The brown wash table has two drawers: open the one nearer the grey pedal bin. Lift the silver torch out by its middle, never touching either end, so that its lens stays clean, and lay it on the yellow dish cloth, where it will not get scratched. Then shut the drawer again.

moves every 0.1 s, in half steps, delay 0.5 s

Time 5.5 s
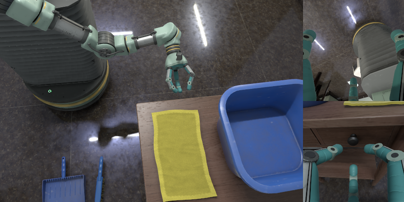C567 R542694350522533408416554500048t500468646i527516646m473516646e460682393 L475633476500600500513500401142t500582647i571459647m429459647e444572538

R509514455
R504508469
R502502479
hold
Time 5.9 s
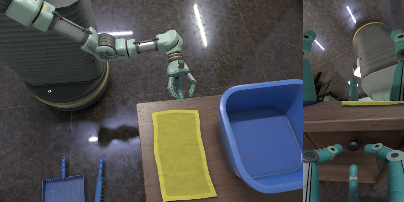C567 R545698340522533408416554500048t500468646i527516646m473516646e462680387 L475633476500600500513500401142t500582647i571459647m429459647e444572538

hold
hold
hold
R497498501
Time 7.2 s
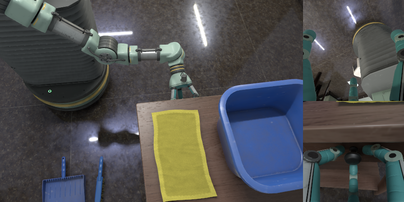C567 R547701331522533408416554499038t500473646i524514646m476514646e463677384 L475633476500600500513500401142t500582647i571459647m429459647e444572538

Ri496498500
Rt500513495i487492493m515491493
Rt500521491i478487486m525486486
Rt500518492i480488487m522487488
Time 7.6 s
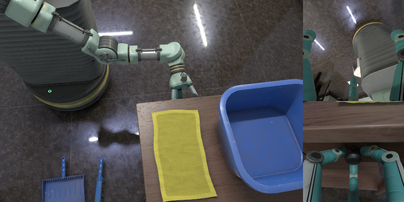C567 R547701331522533408416554499032t500475647i519511647m478513647e463677384 L475633476500600500513500401142t500582647i571459647m429459647e444572538

R498492503500500500500t500519491i481490488m524486486
Rt500519490i481490487m527483482
Rt500521488i478488484m530481478
Rt500524486i476487481m533479474
Rt500526484i473485478m536477470
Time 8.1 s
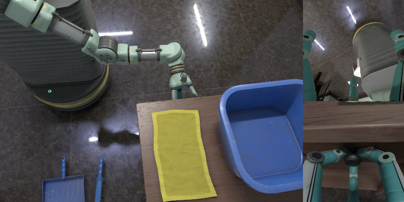C567 R547701331522533408416554499019t500481645i511506643m482511645e463677384 L476633475500600500513500401142t500582647i571459647m429459647e444572538

R495492504
R494492508
R494492513i474486479
R492492526
R491492542e499504516
R486492563
R484492581
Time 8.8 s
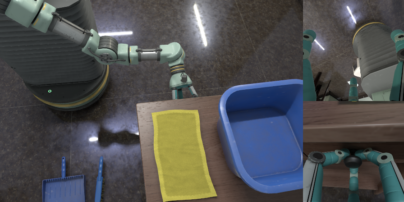C567 R547701331522533408416554500017t500483644i510506642m483511645e463677384 L476633475500600500513500401142t500582647i571459647m429459647e444572538

R481492599i474487479m535476469
R480492607
R479492614
R479492614i474488480
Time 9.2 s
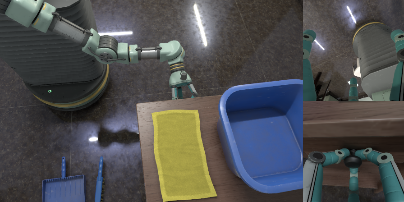C567 R546701336522533408416554500017t500483644i510506642m483511645e462679386 L475633475500600500513500401142t500582647i571459647m429459647e444572538

R479492614
R479492614
R480492607e503482563
R481492599
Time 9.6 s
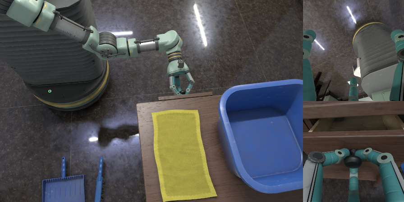C567 R544701352522533408416554499017t500483644i510506642m482511645e461681396 L476633475500600500513500401142t500582647i571459647m429459647e444572538

R483494583t499526484i474488481m536476468
R485494565
R487494544
R489494527t499526484i475489482m536475468
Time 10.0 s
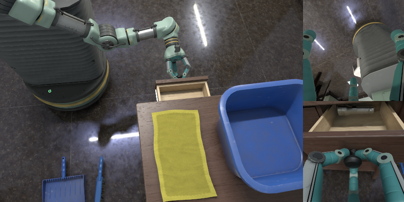C567 R542701370522533408416554499017t500483644i510506642m482511645e460681408 L476633476500600500513500401142t500582647i571459647m429459647e444572538

R491494513i473484476m535479472
hold
hold
L496496502
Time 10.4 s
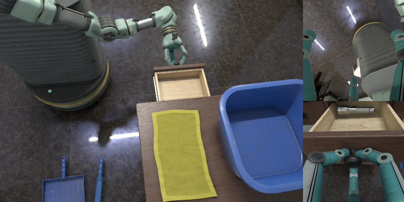C567 R540701384522533408416554499017t500483644i509506642m482511645e460678415 L475633476500600500513500401142t500582647i571459647m429459647e444572538

R492492512
Rt500521489i478488483m528483481
R491492513t500507497i492495495m511494495
R492492516t500499500i501500500m499500500
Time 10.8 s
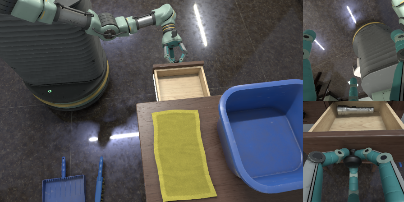C567 R540701385522533408416554500017t500482644i510505643m482511645e460678415 L476633475500600500513500401142t500582647i571459647m429459647e444572538

R491492523t500498500i501501500m499501500
R490488532t500498499i502502499m498502499
R489478541t500498499i501502499m498502500
R490466544497498501500t500489500i513509500m489506500
R490444539494496498500t500478500i523514500m480511500
R492426526492496497500t500471501i530518501m476513500
R493410507491496496500t500472501i528516501m475514501 L497498498
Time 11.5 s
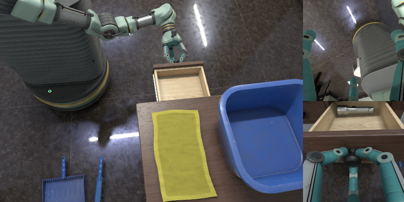C567 R539701386521533408416554500026t500477646i514507645m479512646e460678416 L475633475500600500513500401142t500582647i571459647m429459647e444572538

R495400487488494497500t500479500i521512500m481511500 L497498498
R496402463486494495500i513507500e500512476
R499408441485492494500t500494500
R502422419485492494500m498501500
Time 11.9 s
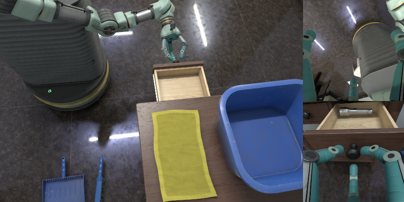C567 R538695393523531408416554497060t500461646i530517646m466520646e459677421 L475633476500600500513500401142t500582647i571459647m429459647e444572538

R506436402483492496500i501501500
R507458394486494495500
R509476390488494497500
R509496390492496497500
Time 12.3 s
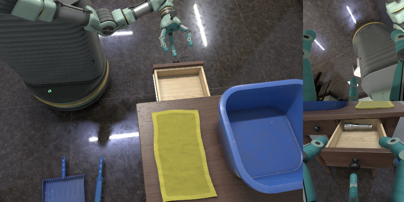C567 R537679391527524407417556491112t500436646i555532646m444532647e458680418 L475633476500600500513500401142t500582647i571459647m429459647e444572538

R509512390494498498500 L498498499
R510526393e497506411
R508534399e495502415
R506536412
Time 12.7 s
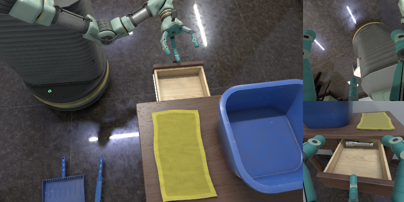C567 R539669375531516406419557482115t500434647i557533646m443533647e458684405 L475633476500600500513500401142t500582647i571459647m429459647e444572538

R506530427
R504520447
R502512465
R500506483
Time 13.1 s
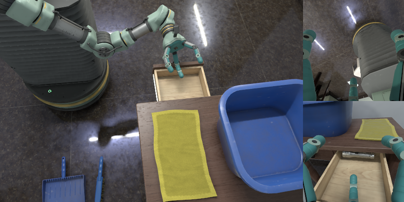C567 R541671356533512406420557480115t500434647i557533646m443533647e457686390 L475633476500600500513500401142t500582647i571459647m429459647e444572538

hold
hold
hold
hold
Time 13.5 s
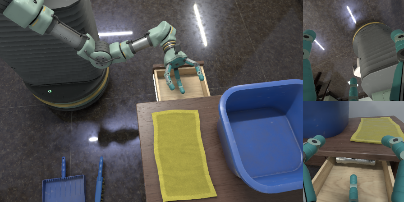C567 R542677344533512406420557480115t500434647i557533646m443533647e456685382 L475633475500600500513500401142t500582647i571459647m429459647e444572538

hold
R496494502
R496492502
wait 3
R500498493
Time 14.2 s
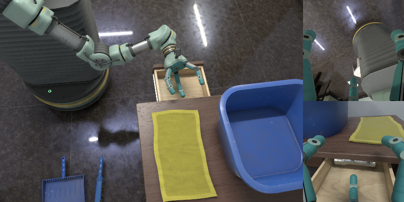C567 R542678342533512406420557480115t500434647i557533646m443533647e456686382 L475633475500600500513500401142t500582647i571459647m429459647e444572538

R502502479500498500500
R505506457
R506510441
R507510432
R507510430
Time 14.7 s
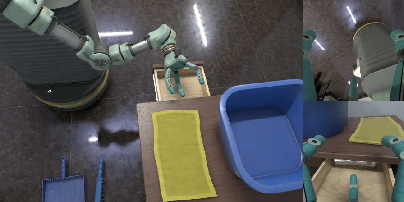C567 R542677342533512406420557480115t500434647i557533646m443533647e456686382 L475633475500600500513500401142t500582647i571459647m429459647e444572538

R506506434
R507504440
R506500448
R504502459
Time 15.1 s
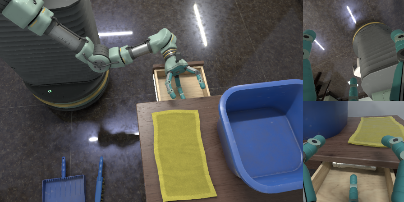C567 R543679335533512407420557479115t500434647i557533646m443533647e455685376 L475633475500600500513500401142t500582647i571459647m429459647e444572538

R501502470
R501502481
R500502490
hold
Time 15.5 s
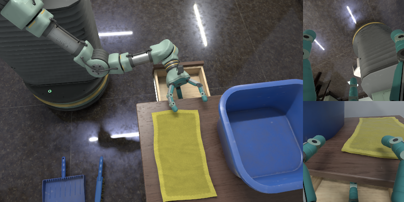C567 R545681324533512407420557479115t500434647i557533646m443533647e456683371 L475633475500600500513500401142t500582647i571459647m429459647e444572538

R497498501
hold
hold
hold
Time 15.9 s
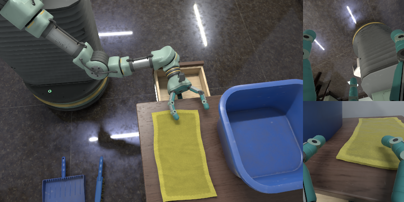C567 R545682318533512407420557479115t500434647i557533646m443533647e456682368 L475633475500600500513500401142t500582647i571459647m429459647e444572538

R498498503
R497500508
R496500517e501500503
R494500530
R492500543m498501499
R490502554
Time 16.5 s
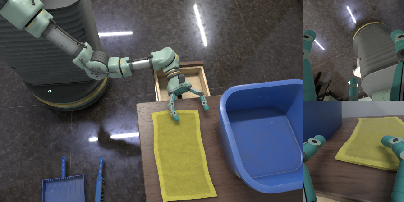C567 R545682318533512407420557479115t500434647i557533646m444533647e456682368 L475633475500600500513500401142t500582647i571459647m429459647e444572538

R490504561
R489502563
R490494558m501500500
R490484551
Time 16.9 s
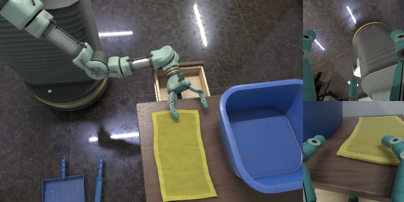C567 R545683322534512407420557479115t500434647i557533646m444533647e455683369 L475633475500600500513500401142t500582647i571459647m429459647e444572538

R493476539
R493476524
R497480512
hold
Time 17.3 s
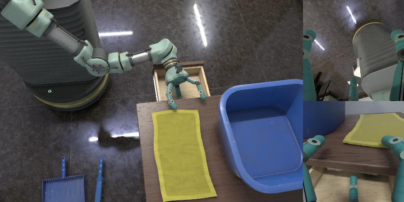C567 R544684332534512407420557479116t500434647i557533646m443533646e455685375 L475633475500600500513500401142t500582647i571459647m429459647e444572538

hold
hold
hold
R499498487
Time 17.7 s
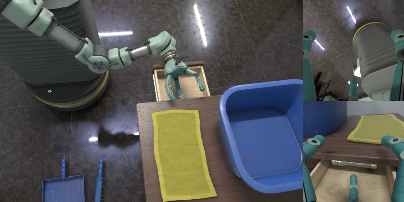C567 R543680338534512407420557479115t500434647i557533646m443533646e455686379 L475633475500600500513500401142t500582647i571459647m429459647e444572538

R502498472
R505498450
R507498437
R507498430e504480455
R506500434
R505500443
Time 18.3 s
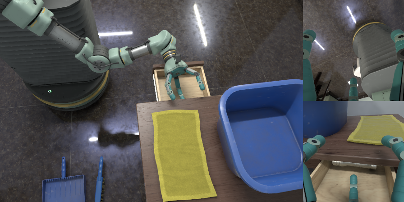C567 R543680337534512407420557479115t500434647i557533646m443533646e455686378 L475633476500600500513500401142t500582647i571459647m429459647e444572538

R504502455
R502502468
R502502479
R500502490
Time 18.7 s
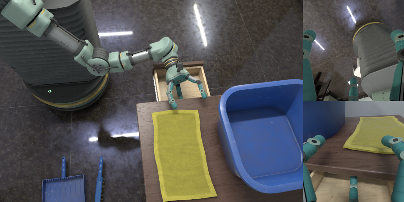C567 R544681326533512407420557479115t500434647i557533646m443533646e456683371 L475633475500600500513500401142t500582647i571459647m429459647e444572538

R498502499
R497502508
R495502514m499500500
R495500518
